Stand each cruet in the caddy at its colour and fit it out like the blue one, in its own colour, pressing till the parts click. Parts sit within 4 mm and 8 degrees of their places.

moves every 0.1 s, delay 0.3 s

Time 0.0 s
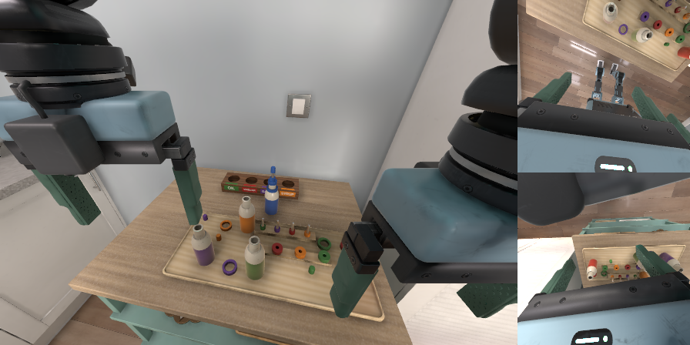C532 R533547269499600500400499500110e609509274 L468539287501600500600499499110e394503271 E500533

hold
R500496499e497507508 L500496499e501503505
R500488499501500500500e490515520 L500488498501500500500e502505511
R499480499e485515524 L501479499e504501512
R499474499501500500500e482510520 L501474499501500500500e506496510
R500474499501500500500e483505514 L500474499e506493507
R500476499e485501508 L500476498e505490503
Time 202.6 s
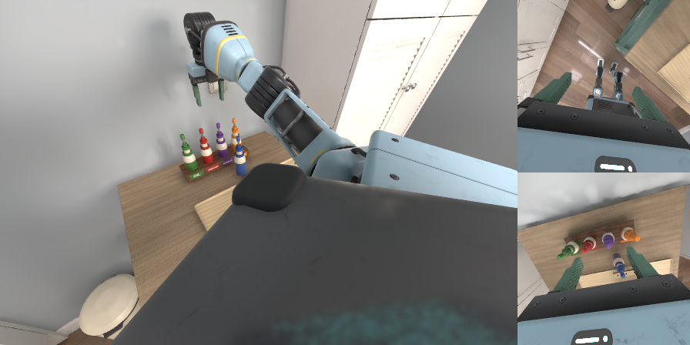C542 R456564420492599511582500558080e508538359 L422540238501600501550499586110e396519173 E440542

hold
hold
hold
hold
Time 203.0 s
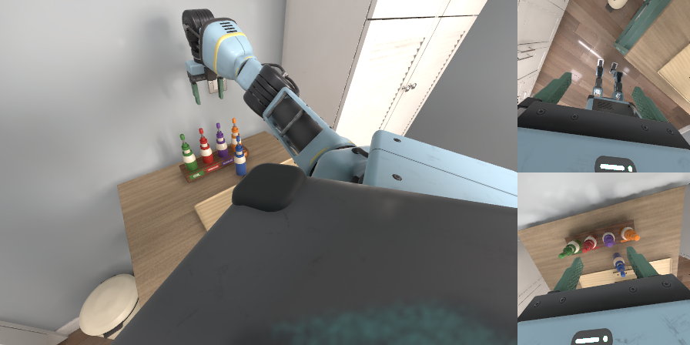C542 R456563419492599512582500558080e507537359 L422540238501600501550499586110e395519173 E440542

R500501501
hold
hold
hold
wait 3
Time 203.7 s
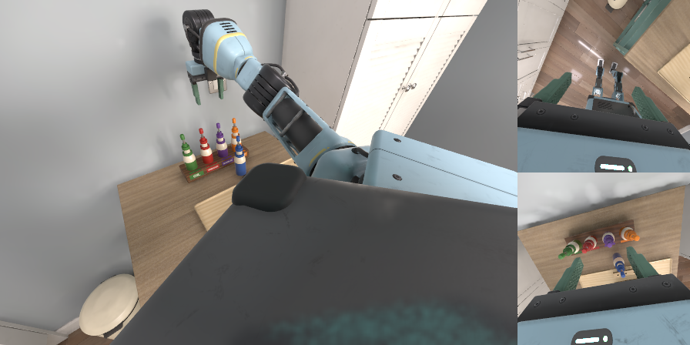C542 R456563420492599511582500558080e507537359 L422540238501600501550499586110e395519173 E440542

hold
hold
hold
hold
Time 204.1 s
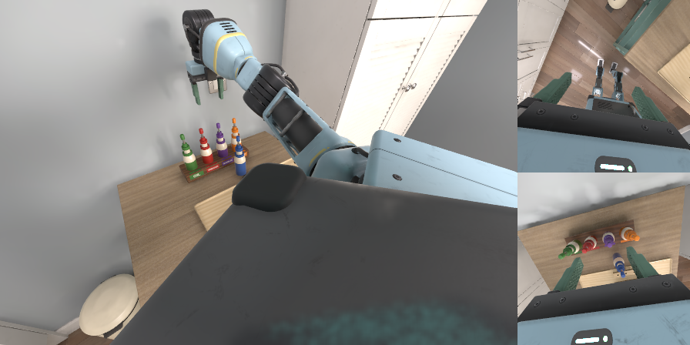C542 R456563420492599511582500558080e507537359 L422540238501600501550499586110e395519173 E440542

done
